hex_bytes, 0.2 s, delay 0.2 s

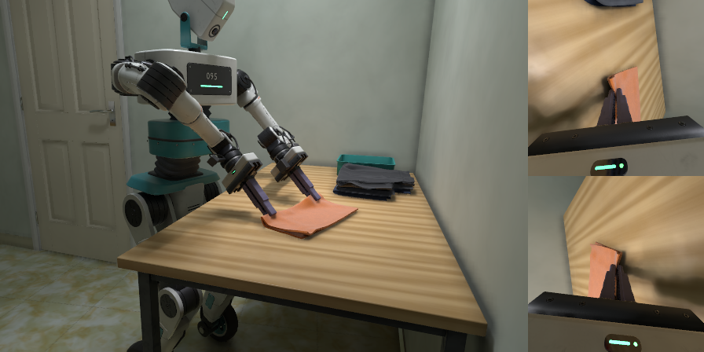R 21 312 921, 58 68 -45, -54 73 42, 5. L 167 312 1074, 58 68 -45, 54 -73 -42, 5. Base. Camera 1120, 0 22 98, 100 -2 0

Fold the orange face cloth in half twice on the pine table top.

8087C97DB800800800F257FF82C7DD7E27FA7FFFAC800800800
